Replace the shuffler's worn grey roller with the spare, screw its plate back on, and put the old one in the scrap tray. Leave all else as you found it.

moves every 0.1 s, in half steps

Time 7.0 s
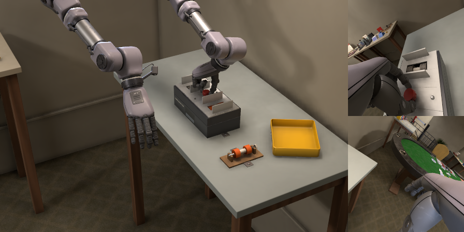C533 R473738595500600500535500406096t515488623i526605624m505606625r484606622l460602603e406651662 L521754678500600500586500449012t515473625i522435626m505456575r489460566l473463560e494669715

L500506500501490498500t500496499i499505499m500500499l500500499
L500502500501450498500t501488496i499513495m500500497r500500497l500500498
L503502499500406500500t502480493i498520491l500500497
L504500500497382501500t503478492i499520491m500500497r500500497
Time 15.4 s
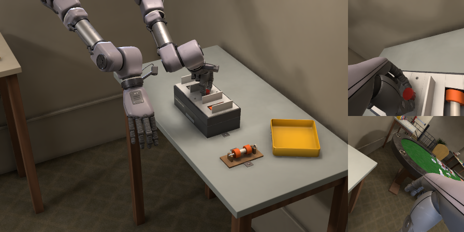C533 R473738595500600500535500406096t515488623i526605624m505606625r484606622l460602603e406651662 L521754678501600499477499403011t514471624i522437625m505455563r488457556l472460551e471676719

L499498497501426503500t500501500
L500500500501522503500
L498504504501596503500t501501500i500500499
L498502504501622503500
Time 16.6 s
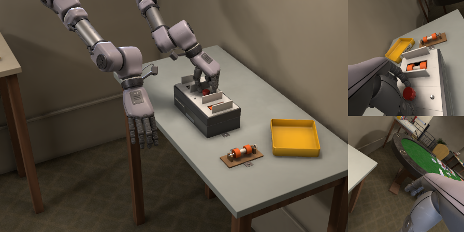C533 R473738595500600500535500406096t515488623i526605624m505606625r484606622l460602603e406651661 L522754679500600502418499558018t515477624i522431625m505456572r489460564l473462558e463680758

L503498497496604500500l500500502
L503498497497598501500r500500501
L501496498497598501500
L501496494497602501500
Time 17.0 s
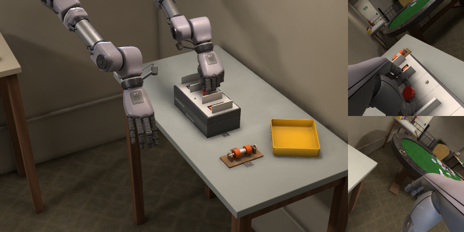C533 R473738595500600500535500406096t515488623i526605624m505606625r484606622l460602603e406651662 L522754679500600501474499597018t515477624i522431625m505457574r489460566l473462559e475678766

L501496494497606501500
L501498494499610502500
L500498496498620504500
L500496496498626504500
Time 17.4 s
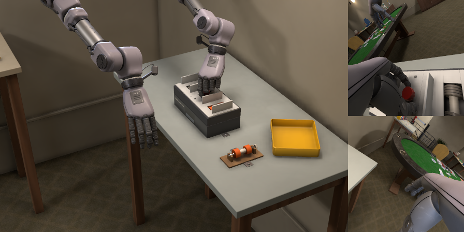C533 R473738595500600500535500406096t515488623i526605624m505606625r484606622l460602603e405651662 L522754678501600501550498586018t515477624i522431625m505457574r489460566l473462559e493674760

L499494497498628504500
L497496497499628502500
L495496496499626502500
L495498496501628503500t500498500
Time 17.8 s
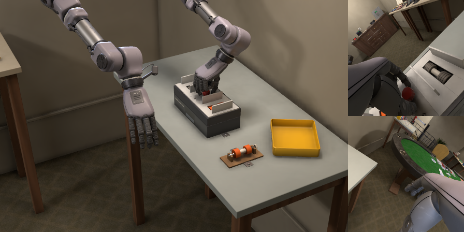C533 R473738595500600500535500406096t515488623i526605624m505606625r484606622l460602603e406651662 L521754678501600500599499515018t515477624i522431625m505457574r489460566l473462559e499673737

L496498498501628503500t500495500i500504501
L496496498501618503500t500495500i499507501
L496496500502578501500t500495500i500504500
Lt500498500i500505500
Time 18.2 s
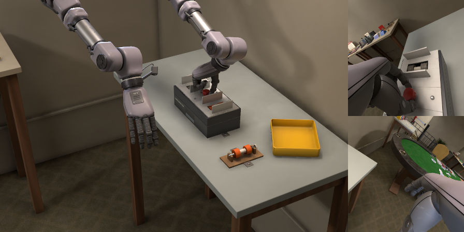C533 R473738595500600500535500406096t515488623i526605624m505606625r484606622l460602603e406651662 L521754678500600500587500450012t515473625i522436626m505457574r489460566l473462559e495669715

L500500500t500494499i499507498
Lt501488497i499513496m500500497r500500497l500500498
L501500498500492500500t502482494i499517493
L501500498500452500500m500500497r500500497l500500497
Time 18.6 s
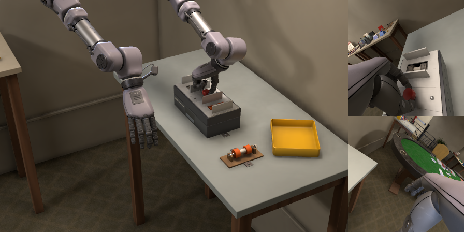C533 R473738595500600500535500406096t515488623i526605624m505606625r484606622l460602603e406651662 L521754678500600500588500453009t514471624i522438625m505457571r489460563l473462557e494669715

L503500497500406500500t502482495i498517494m500500497r500500497
L503500497500378500500t503482495m500500497l500500498
L503498497497376501500m500500497r500500497l500500498
L503498497497370501500
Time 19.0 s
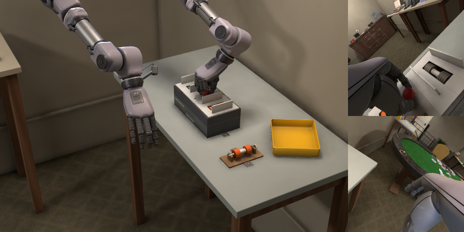C533 R473738595500600500535500406096t515488623i526605624m505606625r484606622l460602603e405651661 L521754678500600501595499533008t514470624i522438626m505456568r489460560l473462555e499672734

L503498499497370501500m500500497r500499497l500499498
L503500499498370499500
L504500502496374498500t504483495i499518493m500500497r500499498l500499498
L504500502496378498500
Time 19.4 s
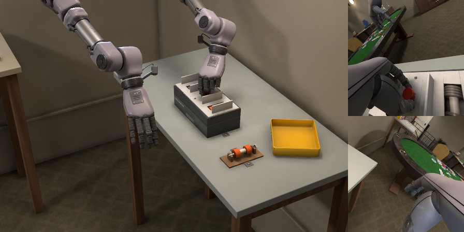C533 R473738595500600500535500406096t515488623i526605624m505606625r484606622l460602603e405651661 L522754678499600501533499594009t514471624i522438626m505456565r488459557l473461553e494674760

L504500502497386497500m500499498r500499499l500499498
L504498502499392497500
L501498503499398497500
L501500503499402497500
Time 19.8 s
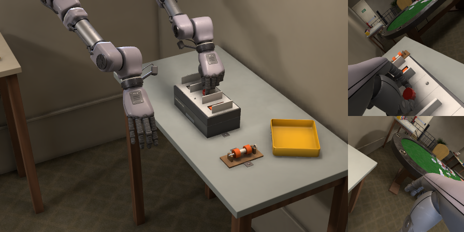C533 R473738595500600500535500406096t515488623i526605624m505606625r484606622l460602603e406651661 L522754678499600500460500592009t514471624i522438626m505455563r488458556l472460551e477677766

L499500502501402498500
L501500503501402498500
L499500502501394498500
L498500504501386498500
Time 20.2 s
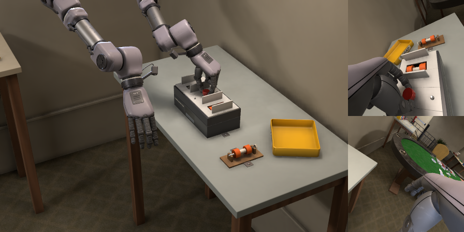C533 R473738595500600500535500406096t515488623i526605624m505606625r484606622l460602603e406651662 L522754678499600499410499543009t514471624i522438626m505455563r488458556l472460551e464680759

L499500502503378499500
L497500501503372499500
L497498501503370499500
L497498501503370499500
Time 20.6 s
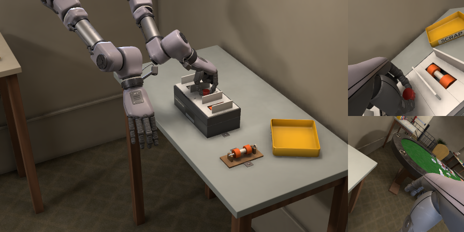C533 R473738595500600500535500406096t515488623i526605624m505606625r484606622l460602603e406651662 L521754679500600499410500457009t514471624i522438626m505455563r488458556l472460551e461680740

L497500501502374501500
L496500498502372501500
L496498498501372503500t502491498i499509497
L497498497501372503500t500501500i500501500
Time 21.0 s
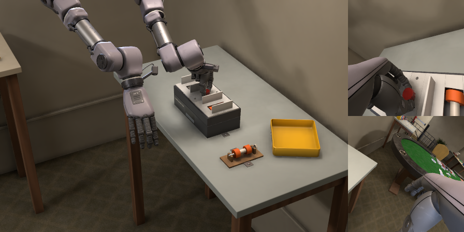C533 R473738595500600500535500406096t515488623i526605624m505606625r484606622l460602603e406651662 L521754678501600499477499403010t514471624i522438626m505455563r488458556l472460551e471676719

L498498499501426503500i500499500
L500500500501520503500
L498502504501594503500t500501500
L498502504501624503500i500500499
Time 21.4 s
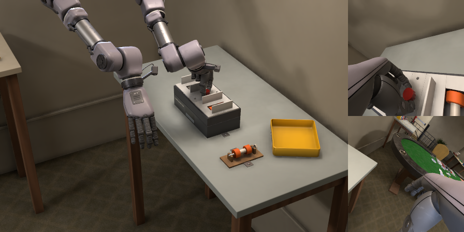C533 R473738595500600500535500406096t515488623i526605624m505606625r484606622l460602603e406651662 L521753679500600500459500409013t514473624i522436626m505455563r488458556l472460551e472675718

L503500503500630500500t500505500i500496500m500500501
L504500502500630500500t501505500i501494500m500501505r500501505l500501504
L502502501500628500500t501503500m500502507r500502506
L504500500498626499500i500498500m500501507r500502506l500501505
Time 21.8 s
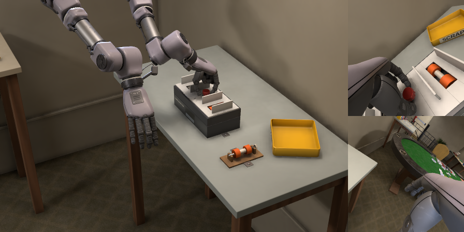C533 R473738595500600500535500406096t515488623i526605624m505606625r484606622l460602603e406651661 L521754679499600501403499476019t514477624i523430626m505457569r489460561l473461555e461680738

L506500501498628499500m500500506r500501505l500501505
L504500502498628499500
L503498499498624499500
L503498497497614501500t501499500r500500501l500500501
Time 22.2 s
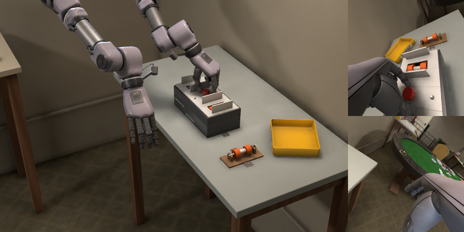C533 R473738595500600500535500406096t515488623i526605624m505606625r484606622l460602603e406651661 L522754679500600501418499558019t514477624i523430626m505457573r489460565l473462559e463680758

L503498497497606501500m500500501
L503498497497598501500
L503498497497600501500
L502498494497602501500
